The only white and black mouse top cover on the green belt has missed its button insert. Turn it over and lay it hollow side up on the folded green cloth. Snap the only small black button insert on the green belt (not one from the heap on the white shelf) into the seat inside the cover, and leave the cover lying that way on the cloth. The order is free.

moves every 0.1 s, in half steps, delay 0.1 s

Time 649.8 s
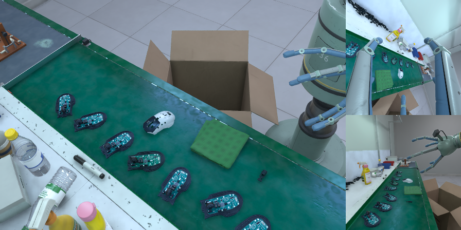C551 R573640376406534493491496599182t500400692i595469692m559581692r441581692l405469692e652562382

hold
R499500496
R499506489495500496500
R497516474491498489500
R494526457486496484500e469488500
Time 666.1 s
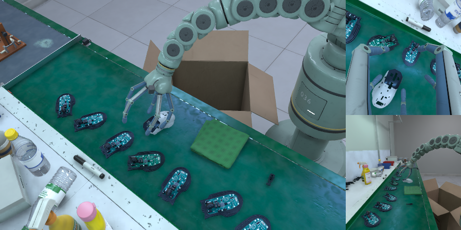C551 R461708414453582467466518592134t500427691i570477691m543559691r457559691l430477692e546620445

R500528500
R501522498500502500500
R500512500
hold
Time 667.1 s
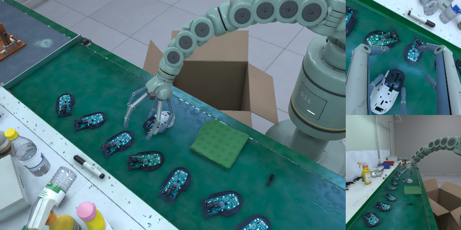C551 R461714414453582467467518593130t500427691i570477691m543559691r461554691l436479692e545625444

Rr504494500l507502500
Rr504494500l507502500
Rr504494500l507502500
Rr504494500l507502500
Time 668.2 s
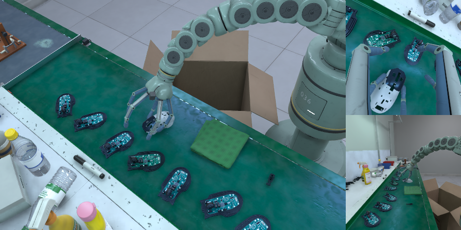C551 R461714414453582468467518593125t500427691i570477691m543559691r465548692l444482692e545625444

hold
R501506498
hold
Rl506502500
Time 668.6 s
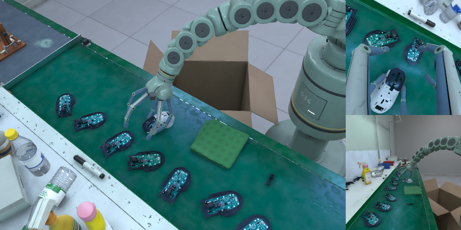C551 R461714414453582468467517593125t500427691i570477691m543559691r465548691l443482692e545625444

hold
R500498500
R502488501498500501500r501499500l504501500
R502472501497500503500
R504460499496500505500l502501500
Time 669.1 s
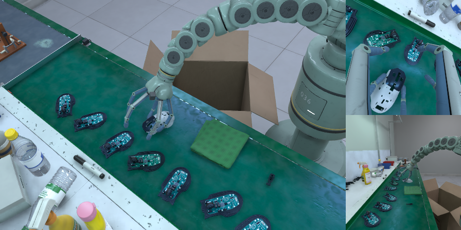C551 R461713414452582467467518593125t500427691i570477691m543559691r465548691l445482692e545623445

R509456498494502507500
R518456495493504510500
R530456490492508514500
R538462482491512518500
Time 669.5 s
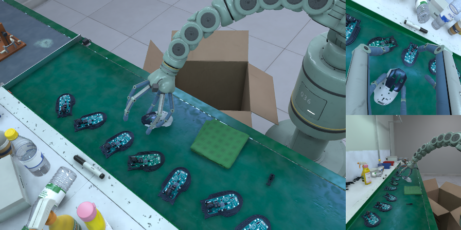C551 R463704414447578465467519593125t500427691i570477691m543559691r465548691l445482692e549617449

R543464479488514521500r502498500
R548464476487516525500
R555464474487518525500
R558466471486518527500e545496504
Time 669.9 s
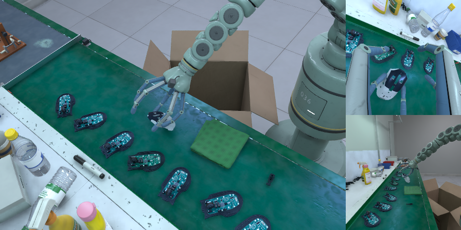C551 R471695410432565466474522594125t500427691i570477691m543559691r465548691l445482692e559609455

R558470471486520529500e538514498
R560478473484510527500e529538523
R559486475485496525500e521558552
R555490476482484526500e511574570
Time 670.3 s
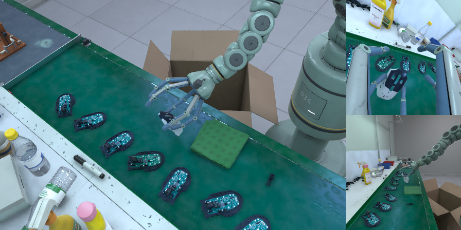C551 R483688404417547469480527594125t500427691i570477691m543559691r466547691l445482692e568612457

R551494475482478528500e503582571
R548498478480476528500
R550504479480474526500
R549508481482474526500
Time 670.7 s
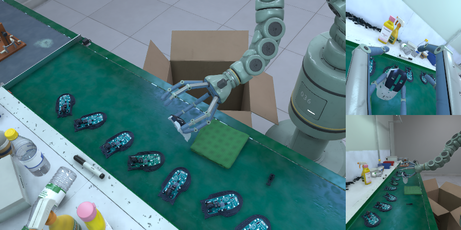C551 R494684398415525454463534587125t500427691i570477691m543559691r466547691l445482692e569627470

R549510481482474526500
R550512479482474526500
R550510479482474526500
R548508476480474526500
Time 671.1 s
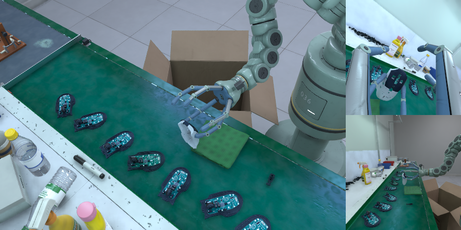C551 R505684393422502437442535573125t500427691i570477691m543559691r466547691l445482692e565643476

R546508478480474526500
R539510480483478522500
R533508485486484519500
R519504491492490512500e500546508
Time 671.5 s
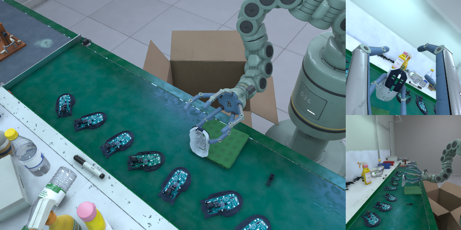C551 R515684388436481425424532556125t500427691i570477691m543559691r466547691l445482692e558656473

R507502496496496505500
hold
R500500500
hold
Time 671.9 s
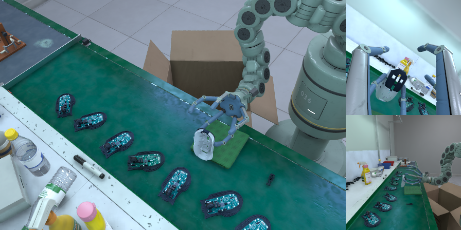C551 R518685386441474423420530552125t500427691i570477691m543559691r466547691l445482692e558662474

hold
R498500499
hold
hold
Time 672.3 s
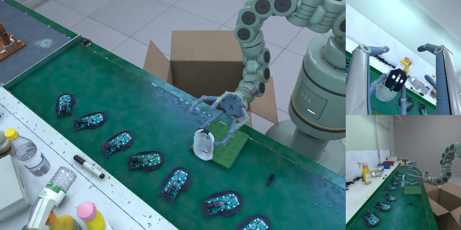C551 R518685386441474424420530552125t500427691i570477691m543559691r466547691l445482692e558662474

hold
hold
R509502511
R518506524502500499500
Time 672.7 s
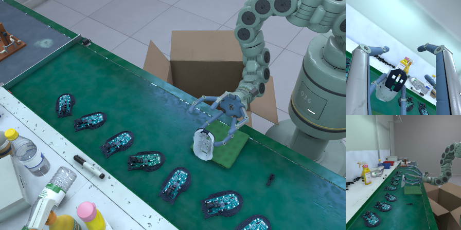C551 R518685386441474424420530552125t500427691i570477691m543559691r466547691l445482692e558662474

R526510534
R529514537503500497500
R525522530
R517528521503498497500
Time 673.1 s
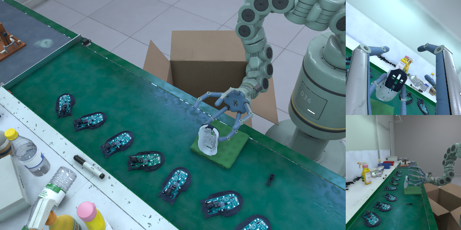C551 R523687393440476424421530553125t500427691i570477691m543559691r466547691l445482692e561664482

R514526516508498494500
R515514519513500491500
R516510517515500490500
R514512518516498488500
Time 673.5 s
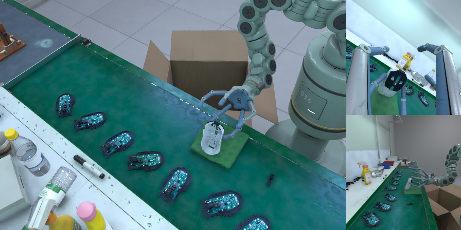C551 R526692397439483423422531554124t500427691i570477691m543559691r466547691l445482692e564665489

R512514518516498488500l502501500
R512516516513498489500
R509520511513498489500l503501500
R507524510515498490500
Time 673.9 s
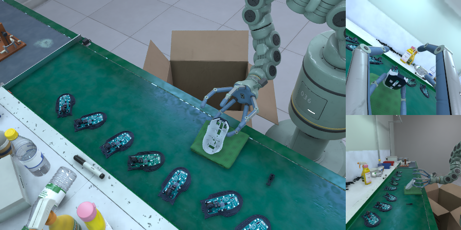C551 R529695400438496421424531558124t500427691i570477691m543559691r466547691l445482692e569660496

R504528507513500489500
R503532505510500493500
R503530503505500495500l502501500
R503522505r502498500l502501500
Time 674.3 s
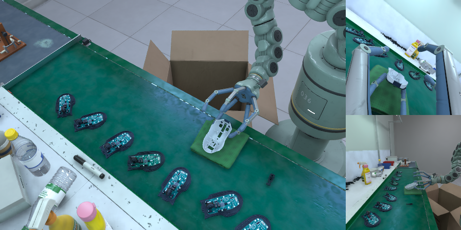C551 R531702402439507421426531560124t500427691i570477691m543559691r466547691l446482692e571657498

R501512502
hold
Rl502501500
Rl502501500
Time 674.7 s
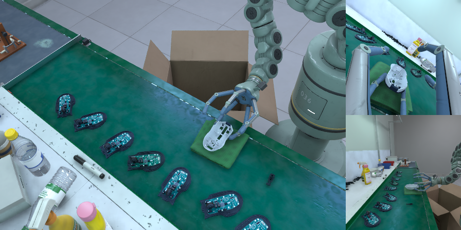C551 R531705403439508421427531560124t500427691i570477691m543559691r466547691l446482692e571660498

Rr502498500l502501500
Rt500501500i499500500m499499500r490513500l483494499
R498498499t500496500i504499500m503504500r485521499l474491498
R498496499t500494501i505498501r486519499l474492498
R500494500t500495500i504499500r491512498l482494497
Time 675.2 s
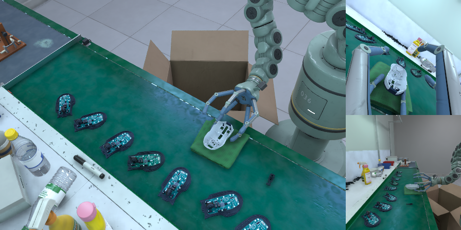C551 R531705403439508421427531560134t500426691i570477691m543560691r458558692l432478692e571659498

R499494502r494508498
R499494502
R500490500i501500500
R502486501r498503499l496499499
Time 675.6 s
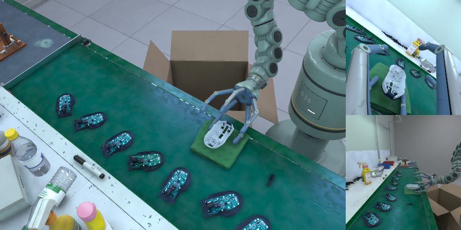C551 R531704403439509421427531560148t500421691i574476691m546563691r451567691l419474690e571658498

R502480501r499501500l499500500
R500478500r503496501l505502501
R500484500r504494501l508503502
Rl507502501
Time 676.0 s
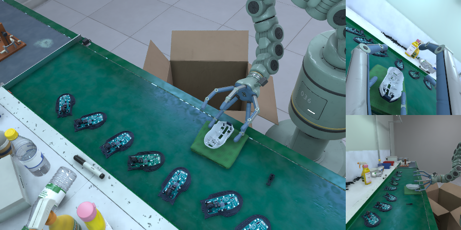C551 R531700403439509421427531561149t500421691i575476691m546563691r450569690l417473690e572654499

Rl504501501
hold
Rl501500500
hold
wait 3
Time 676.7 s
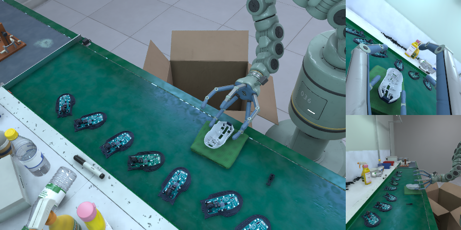C551 R531699403439509421427531560145t500421691i575476691m546563691r453564691l425476691e572653499

R500498500
R500490500
R500474500e497470495
R500458500e495454495
R498448499e497444497
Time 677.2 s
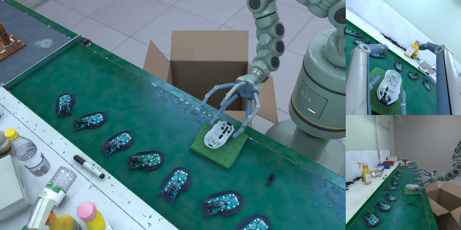C551 R531695403439509421427531560145t500421691i575476691m546563691r453564691l425476691e572651499

R498450499e502450501
R500454500e502452501
R500454500e500454500
R500456500e500454500
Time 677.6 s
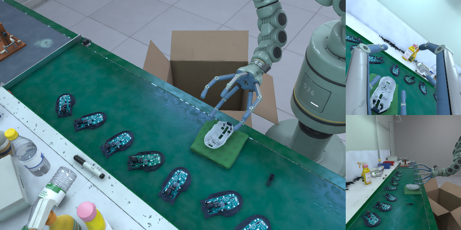C551 R531684403439509421427531560145t500421691i575476691m546563691r453564691l425476691e572640498

R500456500e500456500
R500454500e500454500
R500454500e500452500
R500462500e499458498
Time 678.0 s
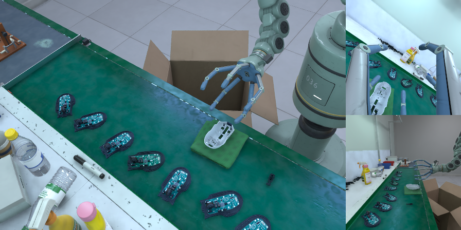C551 R531675403439509421427531560145t500421691i575476691m546563691r453564691l425476691e572630498

R500474500e496474499
Re498488499
hold
hold
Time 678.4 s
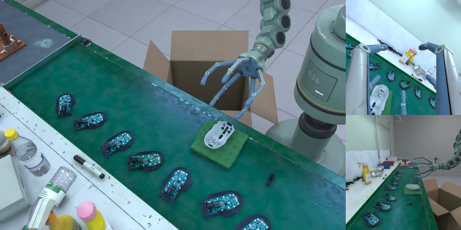C551 R531670403439509421427531560145t500421691i575476691m546563691r453564691l425476691e572624498

hold
Ri501500500m501501500l499500500
Rt500496501i511496499m503504501r498502501l490497499
Rt500489501i527491495m507509501r494508501l466489493
Rt500484501i546485485m510513501r490513501l456486486
Rt500485500i543486481m509512500r491513500l454485477
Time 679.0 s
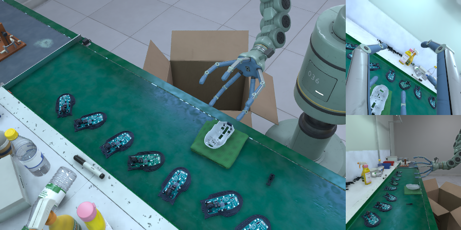C551 R531670403439509421427531560157t500415692i589471690m550569692r450568692l409470690e572624498

Rt500491499i527491484m505507499l471491482
Rt500497499i513496490
Ri508497493l497499497
hold
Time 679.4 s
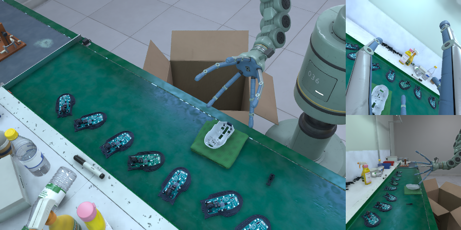C551 R531670403439509421427531560182t500400692i633457670m559581691r441581692l362455666e572624498

R498500499502498501500t500504500m498497500r502497500
R496502493508496502500t500510500m495492500r505493500
R492502483515494504500t500512500m493490500r506491499
R491504474523492507500t500509500m493491500r506492499
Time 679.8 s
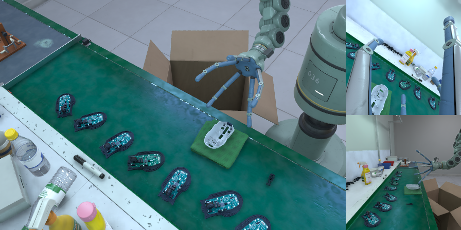C551 R530670402440510421426529560177t500406692i638455665m556576692r444577692l367457670e571623497

R487506471527490508500t500506500m493491500r506491500
R483504470529488508500t500505500m493491500r507490500
R484504468529488508500t500506500m493491500r507490500
R486504467529488508500t500507500m493491500r507491500
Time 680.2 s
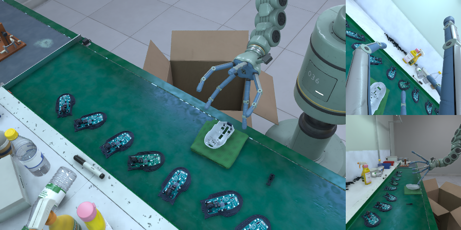C551 R528672396445521419420514558148t500417692i638455665m546563692r453565692l367457670e569613490

R486504467529488508500t500508500m493490500r507490500
R486504469529490508500t500508500m493490500r507490500
R486504469531490509500t500508500m493490500r507490500
R486504469531488509500t500509500m493490500r507490500
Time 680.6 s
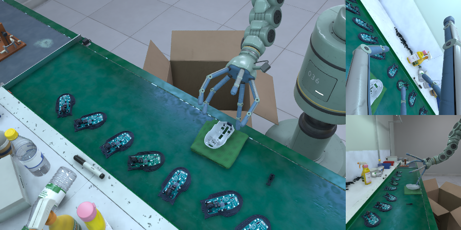C551 R525674389450535420415497552120t500427692i638455665m537551691r463551691l367457670e567603480

R486506469529488508500t500509500m493490500r507490500
R490506470529490508500t500510500m493490500r507490500
R495506467529490508500t500510500m493490500r507490500
R498508470529488506500t500509500m493490500r507490500
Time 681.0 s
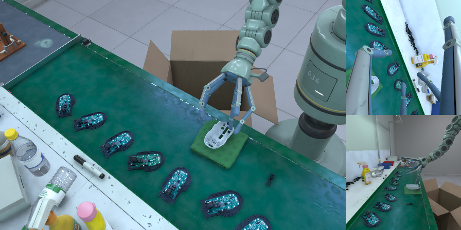C551 R523676382454549426411479541087t500442692i638455665m526536692r473537691l367457670e566591464

R499510473527484506500t500511500m493490500r507490500
R501508473527484506500t500512500m493490500r507490500
R505510474527484506500t500512500m493490500r507490500
R509512476528482504500t500512500m493490500r507490500
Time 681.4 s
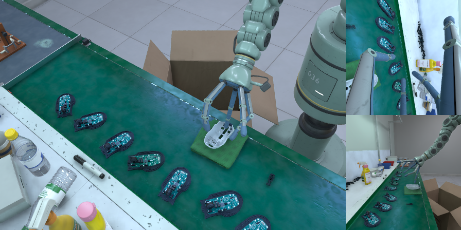C551 R523679377460560431409470527060t500455692i638455665m518525692r481526691l367457670e566585455

R511512476526482503500t500513500m493491500r507490500e499478452
R510514478526482503500t500513500m497496500r503496500
R515514475528482504500t500513500m498497500r503497500
R513514477527482506500t500512500
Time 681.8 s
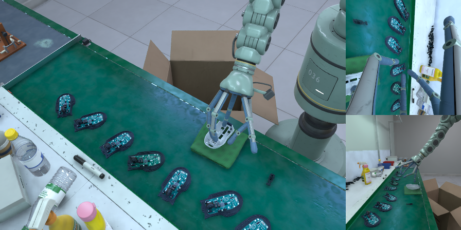C551 R526682373467572439407464508030t500472692i638455665m510514692r489514692l367457670e566581445

R511510474526482505500t500510496i497501503m493491496r507490496l497499497
R511514476526482503500t500502500i500500501m500499500r500499500l495498495
R515516477528484504500t500500501
R518516482527484506500i501500499l495498495
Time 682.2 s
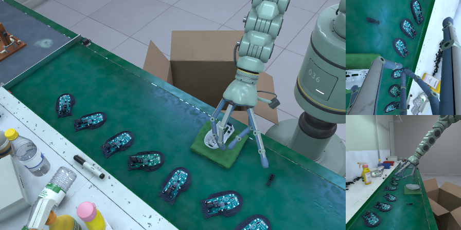C551 R529686368472581449409461488012t500485690i637455667m506508690r494509690l367457671e567582439

R523516486528482504500l495498495
R526516491525478501500
R530520496521476498500i503499497
R537524502520476495500i504499496l495498495
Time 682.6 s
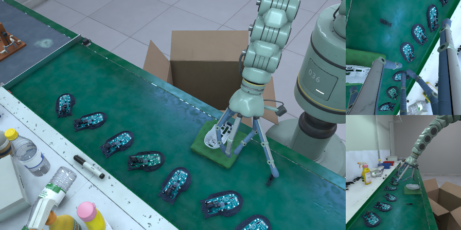C551 R534690366476589462413463468019t500484691i635456668m509512692r491512691l365456669e569582429

R540522505520476495500
R540522505520474495500
R542522506521474493500
R544524506521476493500
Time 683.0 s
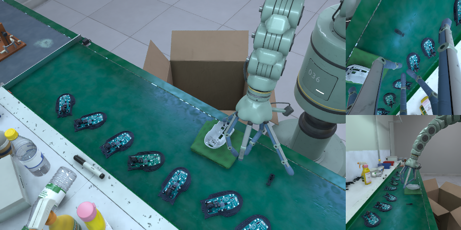C551 R542695367485595471420471448019t500484691i636456668m509512692r491512691l363456667e570584425

R542522506520476495500
R540522505520476495500
R541522503520474495500
R542522506520474495500
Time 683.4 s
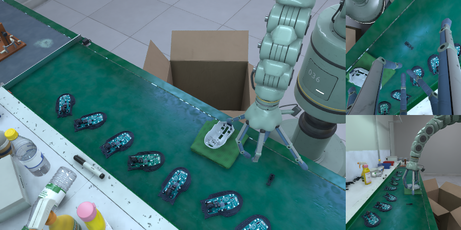C551 R552700369494598483430483431019t500484691i636456668m509512692r491512691l363456667e573586417

R541524503520476495500
R535526500518478495500
R530528498516480496500
R520526495509488498500
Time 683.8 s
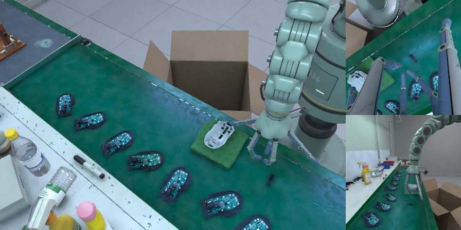C551 R561705371499600496444496418019t500484691i636456668m509512692r491512691l363456667e576588407

R515526492
R511530491
R507530490
R505524491
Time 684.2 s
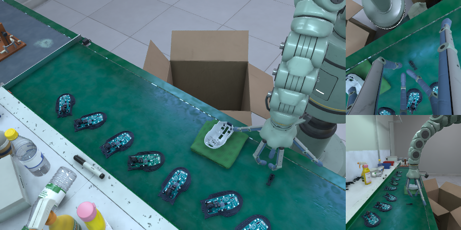C551 R564711370500600500448500415019t500484691i636456668m509512692r491512691l363456667e578592401

R502516492
R501510496
R501504498
hold
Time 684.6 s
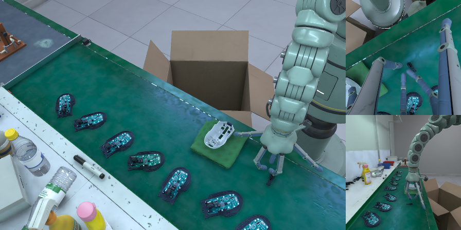C551 R565715368500600500448500415019t500484691i636456668m509512692r491512691l363456667e579595398

hold
R501500498
R504506493
R509512484500498500500
R510516478500496500500
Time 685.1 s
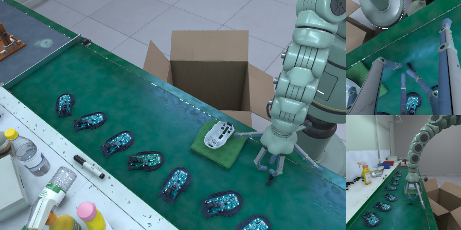C551 R565715367500600500448500415019t500484691i636456668m509512692r491512691l363456667e579596397

R508520477
R506520485
R503516490
R501512496
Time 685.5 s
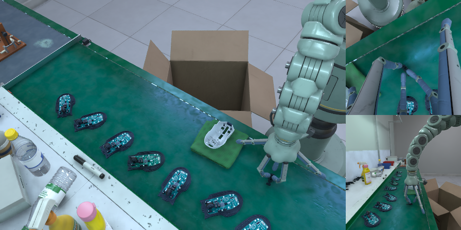C551 R567720364500600500449500414019t500484691i636456668m509512692r491512691l363456667e582600392

R501510498
R500506500
hold
hold
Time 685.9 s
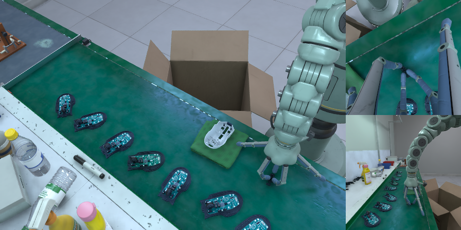C551 R567721363500600500449500414019t500484691i636456668m509512692r491512691l363456667e582601391

hold
hold
hold
Rt500503500i503499497m498497500r502498500l498499498
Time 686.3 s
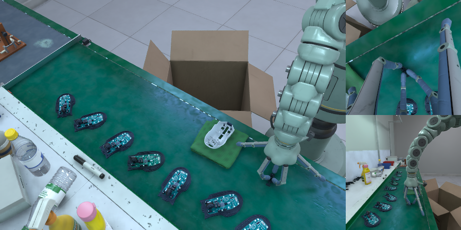C551 R567722363500600500449500414019t500484691i636456668m509512692r491513691l363456667e582601391

Rt500505500m497496500r503496500
Rt500505500m497495500r503496500
Rt500500499m497495500r501499500
Rt500502499m499498499r501498499
